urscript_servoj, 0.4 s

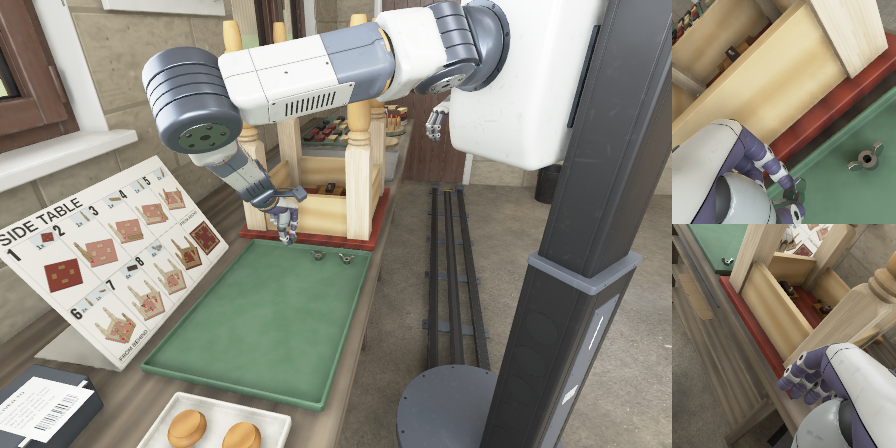R joints 30 49 -21 96 94 -91 -53, 477 -276 965, -12 7 -99, 17 98 5, 60, tips 15 9 124, 21 84 125, 4 85 126, -13 85 122, -28 87 109. L joints 58 81 -99 107 102 -21 -45, 405 346 821, 0 0 -100, -63 78 0, 4, tips 15 -32 124, 16 -59 126, 6 -44 65, -9 -41 58, -21 -41 52. Torso joints 755. Base. Camera -342 644 1284, 76 -45 -47, -52 -85 -3
servoj([0.5227, 0.8614, -0.3586, 1.6720, 1.6361, -1.5920, -0.9248]) # right
rq_move(96) # right
set_thumb([0.015, 0.009, 0.124]) # right
set_index([0.021, 0.084, 0.125]) # right
set_middle([0.004, 0.085, 0.126]) # right
set_ring([-0.013, 0.085, 0.122]) # right
set_little([-0.028, 0.087, 0.109]) # right
servoj([1.0149, 1.4132, -1.7356, 1.8662, 1.7852, -0.3589, -0.7884]) # left
rq_move(243) # left
set_thumb([0.015, -0.032, 0.124]) # left
set_index([0.016, -0.059, 0.126]) # left
set_middle([0.006, -0.044, 0.065]) # left
set_ring([-0.009, -0.041, 0.058]) # left
set_little([-0.021, -0.041, 0.052]) # left
set_torso([0.755])
set_base([0.000, 0.000, 0.0000])

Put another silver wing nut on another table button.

servoj([0.5229, 0.8613, -0.3588, 1.6711, 1.6361, -1.5921, -0.9254]) # right
rq_move(95) # right
set_middle([0.004, 0.084, 0.126]) # right
set_ring([-0.013, 0.086, 0.122]) # right
servoj([1.0768, 1.4333, -1.6674, 1.8718, 1.8977, -0.5545, -0.7843]) # left
rq_move(255) # left
set_thumb([0.016, -0.044, 0.121]) # left
set_index([0.018, -0.048, 0.122]) # left
set_middle([0.006, -0.044, 0.063]) # left
set_ring([-0.010, -0.041, 0.057]) # left
set_little([-0.021, -0.042, 0.051]) # left
